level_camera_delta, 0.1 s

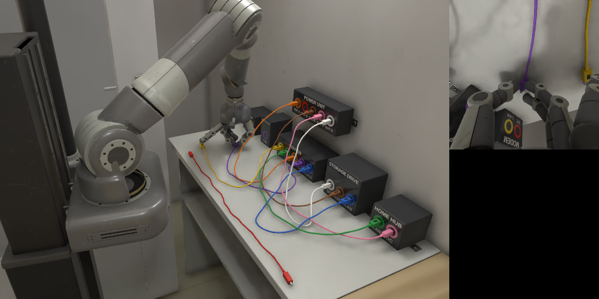R 44 616 1228, 4 98 20, -98 0 20, 9, tips 0 -21 176, 30 125 157, 0 12 179, -30 8 177. Camera 648, 0 47 88, 100 0 0

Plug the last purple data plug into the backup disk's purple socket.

R501501500500500500495t500500500i500502498m500495497r500501500
